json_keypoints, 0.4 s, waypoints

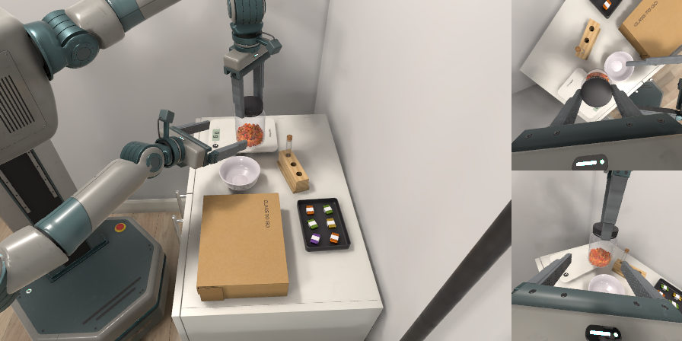R 431 406 156, -6 93 -35, 100 7 0, 121. L 436 501 204, 0 1 -100, 12 -99 -1, 70. Camera 988 -70 765, -48 51 -71, 74 68 0
{"right": {"points": [438.6, 294.1, 198.8, 360.7, 401.1, 155.9, 501.3, 410.9, 156.5]}, "left": {"points": [435.8, 499.6, 324.4, 441.6, 456.0, 204.0, 430.8, 545.6, 204.8]}}

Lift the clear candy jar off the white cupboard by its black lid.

{"right": {"points": [431.1, 356.9, 185.0, 359.2, 466.4, 143.9, 492.5, 472.7, 144.3]}, "left": {"points": [424.9, 474.7, 325.2, 414.7, 435.5, 205.3, 435.8, 513.1, 205.1]}}
